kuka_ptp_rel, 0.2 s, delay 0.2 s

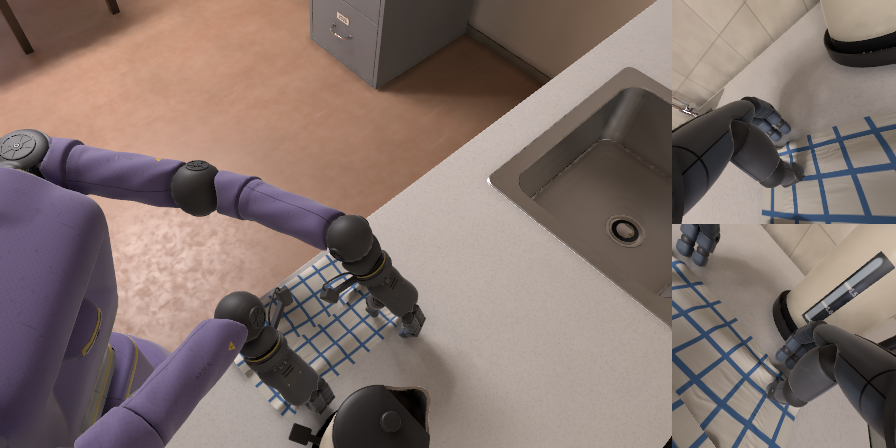R joints 132 8 -117 84 86 -82 108, 631 -76 19, -1 1 -100, 80 -60 -2, 31, tips 17 17 106, 26 63 107, 7 63 107. L joints 104 -2 -63 29 62 -67 5, 770 54 18, -2 2 -100, -92 40 2, 44, tips 17 -10 105, 26 -70 107, 7 -70 107. Torso joints 192. Camera 683 -332 919, -2 54 -84, 100 6 2

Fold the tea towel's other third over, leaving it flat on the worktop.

R: PTP_REL {A1 -0.05, A2 0.07, A3 -0.04, A4 0.03, A5 -0.06, A6 0.05, A7 -0.01}
R: GRIP(30.4)
L: PTP_REL {A1 -0.01, A2 0.25, A3 -0.32, A4 0.45, A5 0.22, A6 0.00, A7 0.25}
L: GRIP(44.4)
